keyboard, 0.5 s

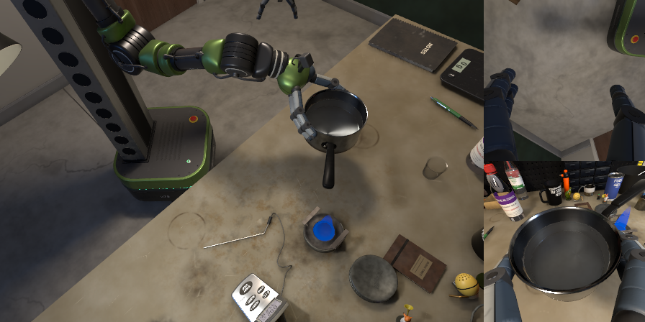R 145 565 472, 62 42 -66, -73 0 -69, 122, tips 0 -70 146, 12 70 146, -12 69 147. L 75 817 1223, 0 100 0, -100 0 1, 126, tips 0 75 145, 12 -74 147, -12 -74 147. Camera 1602, -7 84 54, 100 8 0

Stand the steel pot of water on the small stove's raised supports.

R> a22 s119 q13 x15
